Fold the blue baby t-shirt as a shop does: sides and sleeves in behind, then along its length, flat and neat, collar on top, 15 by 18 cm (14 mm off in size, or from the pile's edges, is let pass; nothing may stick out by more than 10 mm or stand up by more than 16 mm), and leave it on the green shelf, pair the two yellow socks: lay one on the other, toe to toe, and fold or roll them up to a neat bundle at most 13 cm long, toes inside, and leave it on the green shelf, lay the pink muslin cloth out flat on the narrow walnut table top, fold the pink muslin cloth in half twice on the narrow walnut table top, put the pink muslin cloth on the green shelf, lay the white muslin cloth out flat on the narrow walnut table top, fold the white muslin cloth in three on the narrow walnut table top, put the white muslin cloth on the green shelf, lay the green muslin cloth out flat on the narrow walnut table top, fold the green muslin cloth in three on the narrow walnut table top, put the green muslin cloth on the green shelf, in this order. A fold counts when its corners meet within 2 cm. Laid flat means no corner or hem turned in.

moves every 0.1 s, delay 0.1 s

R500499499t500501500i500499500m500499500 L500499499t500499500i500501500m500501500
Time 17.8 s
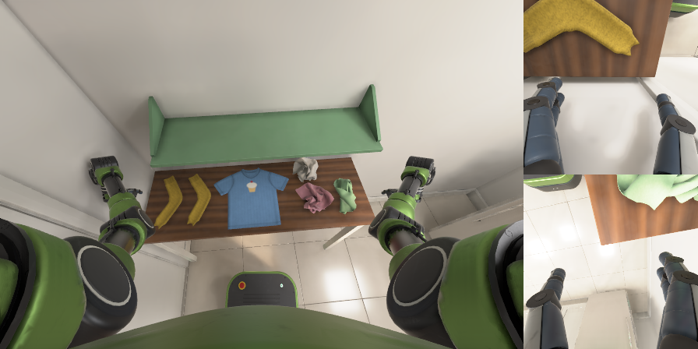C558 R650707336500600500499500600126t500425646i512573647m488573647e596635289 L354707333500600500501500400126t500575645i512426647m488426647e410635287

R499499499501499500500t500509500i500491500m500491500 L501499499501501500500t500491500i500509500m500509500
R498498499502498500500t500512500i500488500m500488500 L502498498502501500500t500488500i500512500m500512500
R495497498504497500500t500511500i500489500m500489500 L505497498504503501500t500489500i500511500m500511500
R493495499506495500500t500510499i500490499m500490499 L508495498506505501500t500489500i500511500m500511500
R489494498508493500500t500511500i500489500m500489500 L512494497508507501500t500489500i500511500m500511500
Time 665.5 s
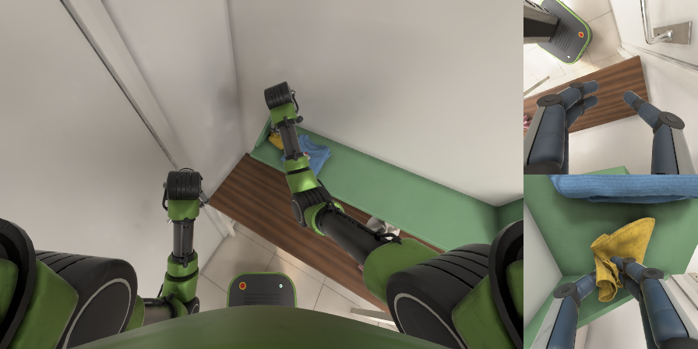C559 R517650399494599514448508415000t500492645i512507648m488506647e536634301 L443663327504600507445496583034t500526645i512475646m488475646e444655236

R498494494514501490500
R498494494515501490500
R498495493515501490500
R498496493515501491500
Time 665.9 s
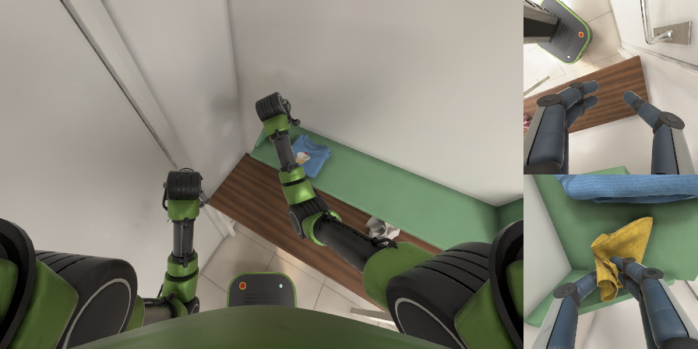C559 R516648397506595531450529419000t500492645i512507648m488506647e534638294 L443663327504600507445496583034t500526645i512475646m488475646e444655236

R498497492514501491500
R498498492514501491500
R497498491515501490500
R497499491515501490500
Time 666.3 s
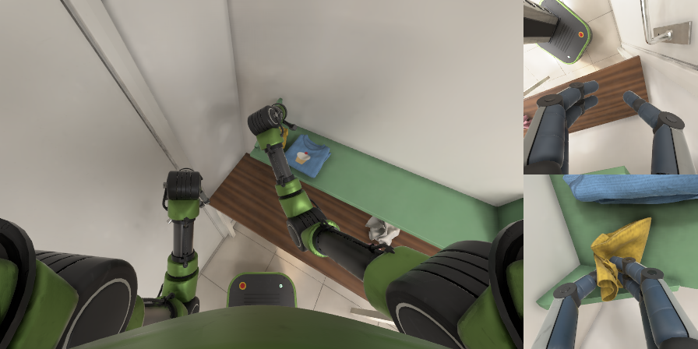C559 R516647396514589543452544424000t500492645i512507648m488506647e534642287 L443663327504600507445496583034t500526645i512475646m488475646e444655236

R497499490514501491500
R497499491513501492500
R498499492511501493500
R498500493509501494500
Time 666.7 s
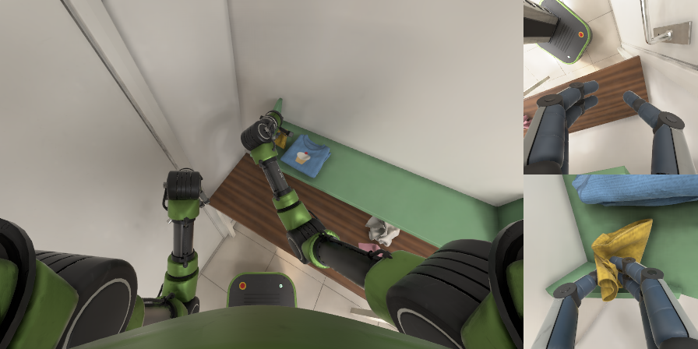C559 R515647394524579557457561433000t500492645i512506647m488506647e534646280 L443663327504600507445496583034t500526645i512475646m488475646e444655236

R499500494506501495500
R499500495505500497500
R500500497503500498500
hold
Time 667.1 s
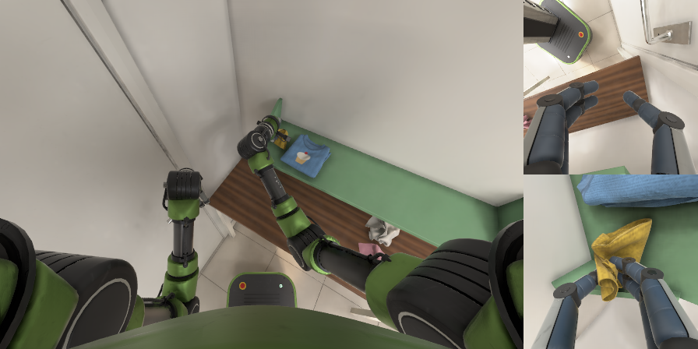C558 R511646393527574561459566437000t500492645i512506647m488506647e531646279 L440662328504600507445496583034t500526645i512475646m488475646e441654237

hold
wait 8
R501500498
R500501497
R500503497499500500500
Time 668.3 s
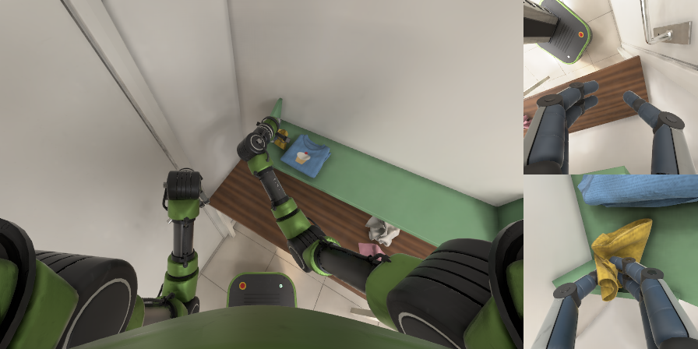C559 R515647392527574562460567438000t500492645i512506647m488506647e535647277 L443663327504600507445496583034t500526645i512475646m488475646e444655237

R500504496
R499505496498501500500
R499506495
R499506495498501501500
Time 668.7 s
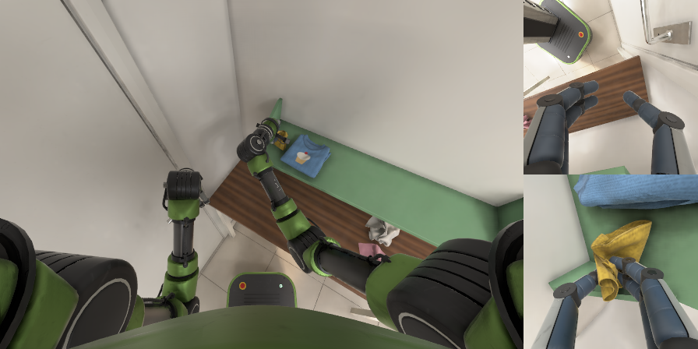C559 R514649391528575560459566437000t500492645i512506647m488506647e534647277 L443663327504600507445496583034t500526645i512475646m488475646e444655237

R499505495
R499504496
R500503497499500500500
R500502497
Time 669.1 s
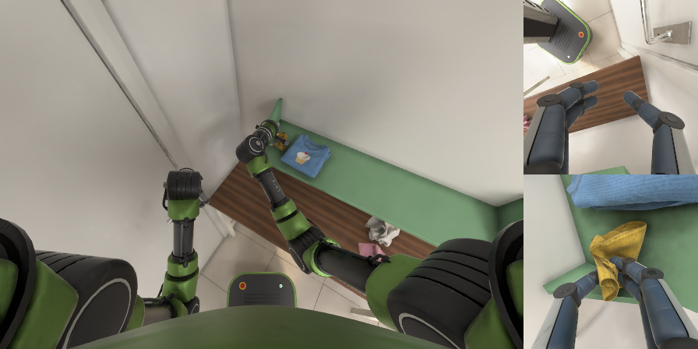C559 R514651390528576559458565436000t500492645i512506647m488506647e535647277 L443663327504600507445496583034t500526645i512475646m488475646e444655236

hold
hold
hold
R500499498496500502500t500523488i500480490m500482491
R499499498493499504500t500513493i500490494m500492495
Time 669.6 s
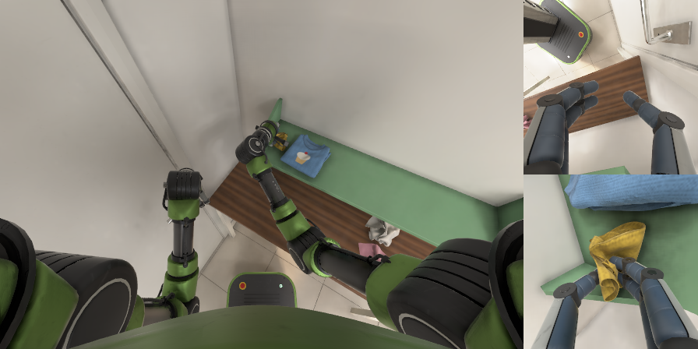C559 R513651390528576558459564436000t500492645i512506647m488506647e534647277 L443663328504600507445496583034t500526645i512475646m488475646e444655237

R499498497490499506500t500493499i500509499m500510499
R499499497488499507500t500479500i500517499m500517499
R499498496488500507500t500475501i500524499m500521500
R499498496488500507500t500479501i500520500m500521501
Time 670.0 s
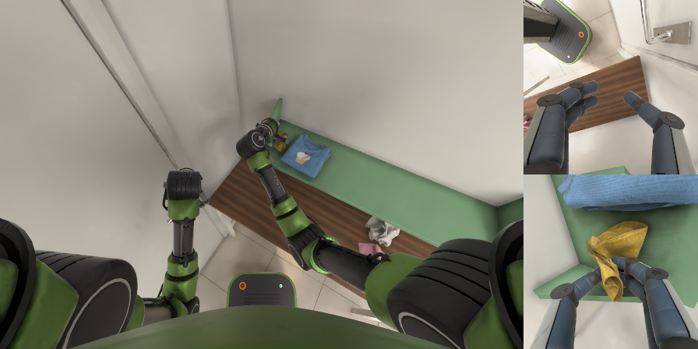C558 R509650390522584550456554429017t500481645i512516646m488515646e530645281 L440662328504600507445496583034t500526645i512475646m488475646e441654237

R499498496490500506500t500491500i500512500m500512501
R499498495491499506500t500498500i500504500
R498498495491499505500t500501500
R499497495492499505500
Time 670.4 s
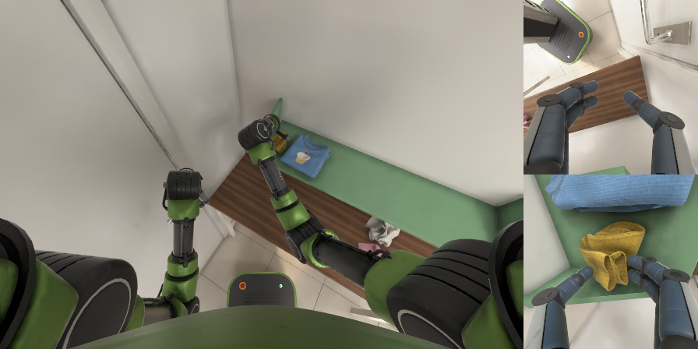C559 R512651388516590540452543423046t500467645i512531646m488530647e533644284 L443663327504600507445496583034t500526645i512475646m488475646e444655236

R499498495492500505500t500501500
R499499495493500504500
R498499496495500503500
R498499496496500502500
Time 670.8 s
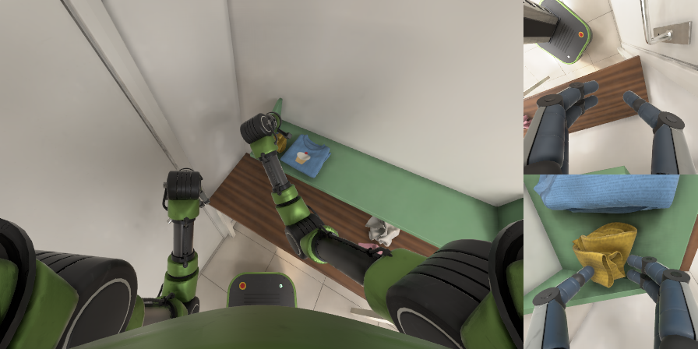C559 R511651387512594533451534420045t500468645i512531646m488530647e533643286 L443663327504600507445496583034t500526645i512475646m488475646e444655236

R499499496
R500499496499500501500
hold
hold
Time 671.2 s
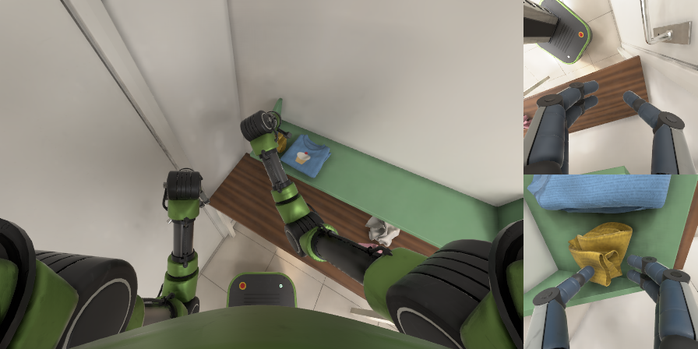C559 R511651386510595530450531419045t500468645i512531646m488530647e533642286 L443663327504600507445496583034t500526645i512475646m488475646e444655236

hold
hold
R500498499
R500495499
R501491499
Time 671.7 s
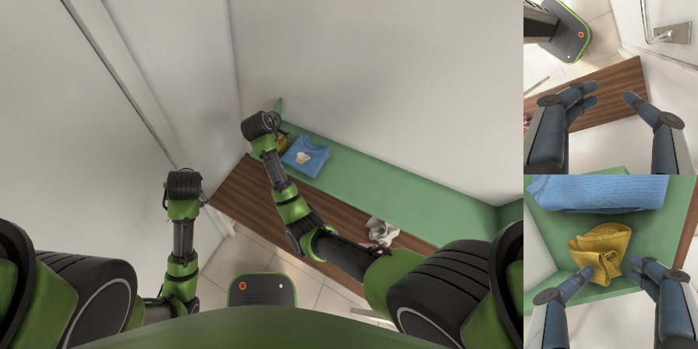C559 R511650386510595530450531419045t500468645i512531646m488530647e532642287 L443663327504600507445496583034t500526645i512475646m488475646e444655236

R501487498
R502484498
R502481497
R502480495499500500500
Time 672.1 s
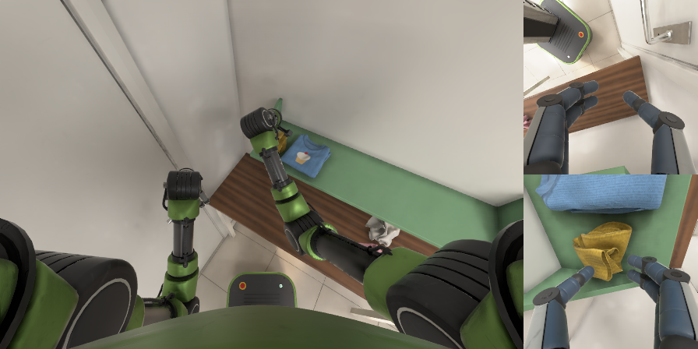C559 R511646386510595530450531419045t500468645i512531646m488530647e532641288 L443663327504600507445496583034t500526645i512475646m488475646e444655236

R501480493498500501500
R501482491
R500485490498500501500
R500489491
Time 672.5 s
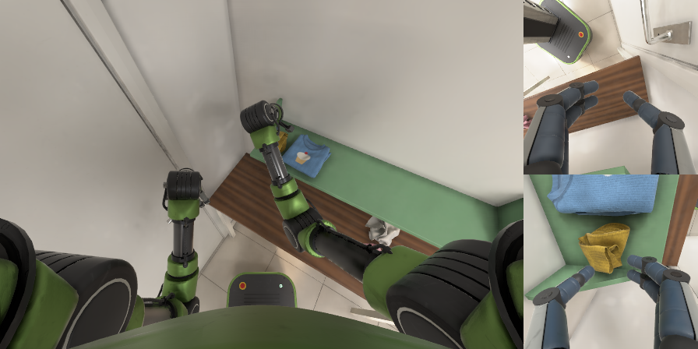C559 R511640383509595528450529418045t500468645i512531646m488530647e531640289 L443663327504600507445496583034t500526645i512475646m488475646e444655236

R500491492499500501500
hold
hold
hold
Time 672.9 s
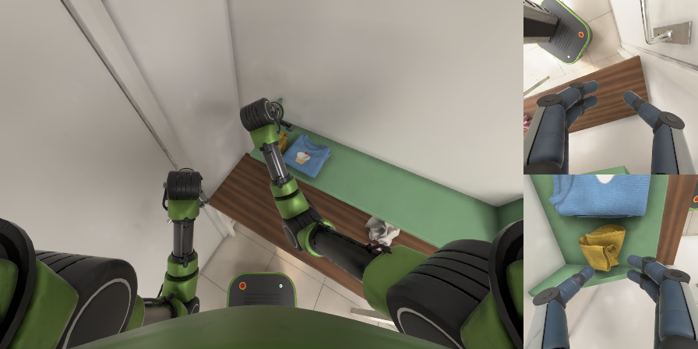C559 R511638382508596528450528418045t500468645i512531646m488530647e531640290 L443663327504600507445496583034t500526645i512475646m488475646e444655236

hold
R500499496500499500500t500505500i500495500m500494500
R500499491
R499498484499497500500t500505500
R498498478499496500500t500502500i500499500
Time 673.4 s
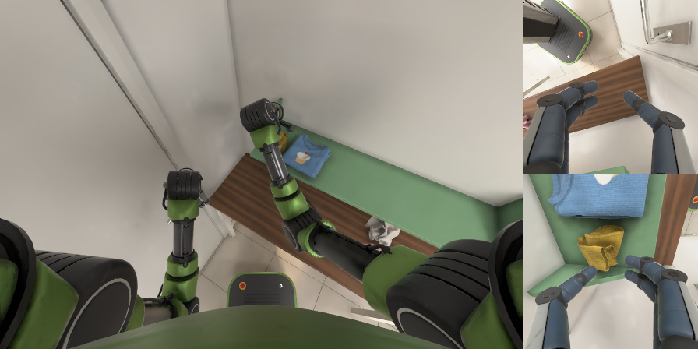C559 R511638380508596528451528418036t500473645i512527646m488525647e531641289 L443663327504600507445496583034t500526645i512475646m488475646e444655236

R497498470499494499500t500507498i500495499m500495498
R497498464500493499500t500502500i500499500m500498500
R498498457500492499500t500505499i500496500m500496499
R500499453499491499500t500498501i500500501m500502501
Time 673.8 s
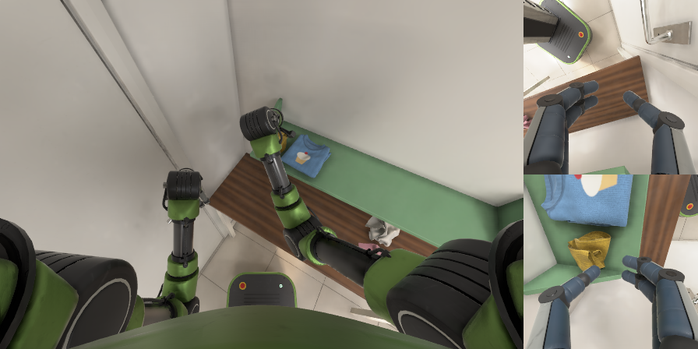C559 R509638370507596528457528414029t500477645i512524646m488522646e532644282 L443663327504600507445496583034t500526645i512475646m488475646e444655236

R503500450499491499500
R505501450498491499500
R508504450498492500500
R510506452498493500500
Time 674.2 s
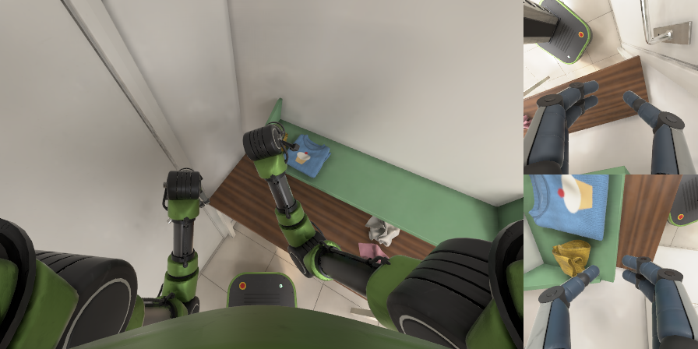C559 R510638355505596527466527410032t500475645i512524647m488524647e536649272 L443663328504600507445496583034t500526645i512475646m488475646e444655237

R512510454499495500500
R513511458499496500500
R512511464499496500500
R511510470
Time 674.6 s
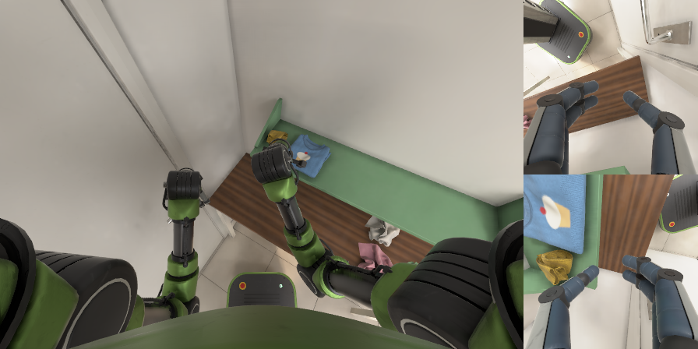C558 R510640342503596527471527408032t500475645i512524647m488524647e540652262 L440662328504600507445496583034t500526645i512475646m488475646e441654238

R509508478499498500500
R507506484
hold
R503502495
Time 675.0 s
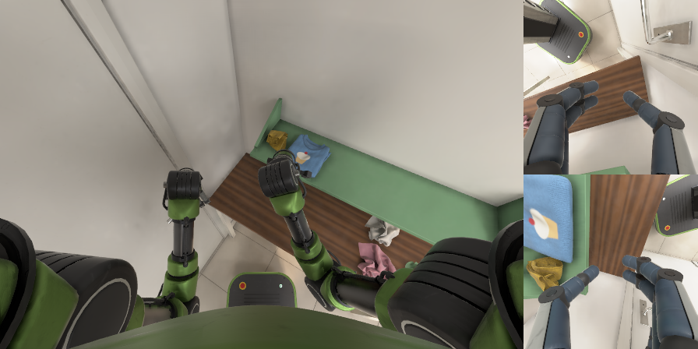C558 R513643337503596526473526407032t500475645i512524647m488524647e543654256 L440662329504600507445496583034t500526645i512475646m488475646e441654238

R501500497500499500500
R501500498
hold
R501500499500500500500
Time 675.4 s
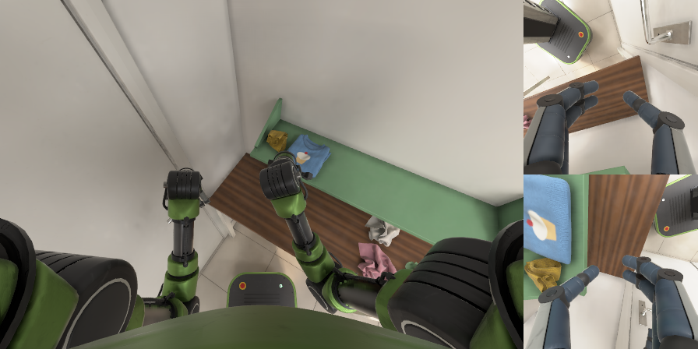C558 R513643336503597526473526407032t500475645i512524647m488524647e544654256 L440662329504600507445496583034t500526645i512475646m488475646e441654238

hold
R500499499 B499500493
B496500479
B494499464
B491499451
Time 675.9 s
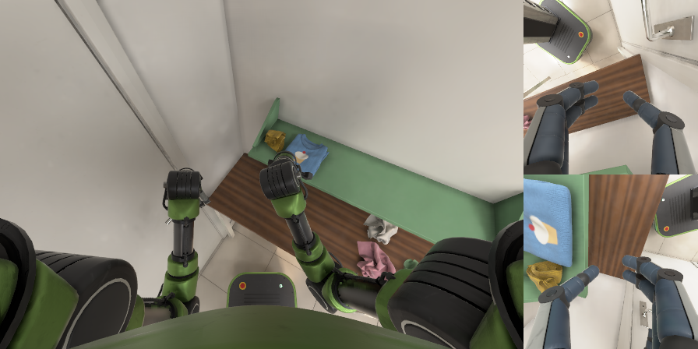C559 R516643335504597526471526408032t500475645i512524647m488524647e545654253 L443662329504600507447496585034t500526645i512475646m488475646e441654239

B490499440
B488499432
B487499427
B486499425
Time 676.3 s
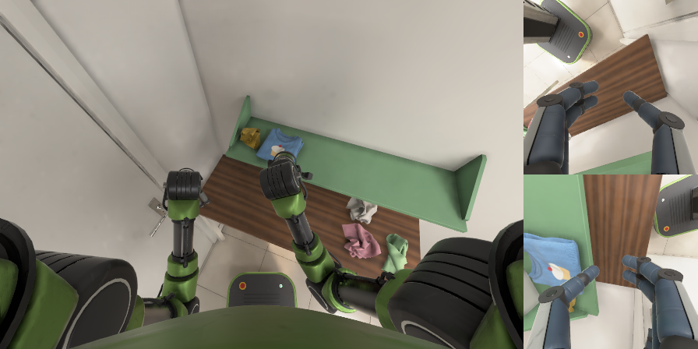C558 R522644333504597526468526409032t500475645i512524647m488524647e550655249 L449663330504600507450496586034t500526645i512475646m488475646e445655240

B487499426
B488499431
R500500499 B490499439
B492499450
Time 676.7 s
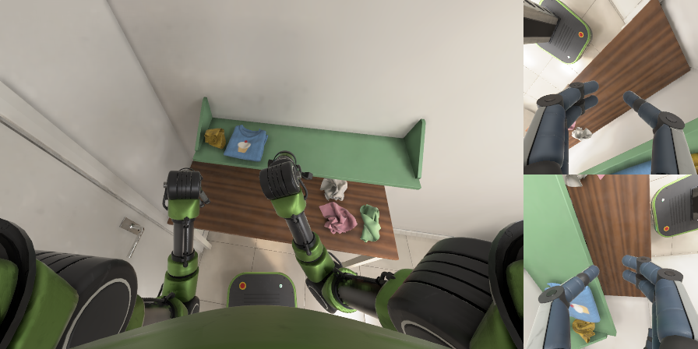C558 R522642334504597526469526409032t500475645i512524647m488524647e549653251 L449661330504600507449496586034t500526645i512475646m488475646e445653240

B494500463
B496500477
hold
hold
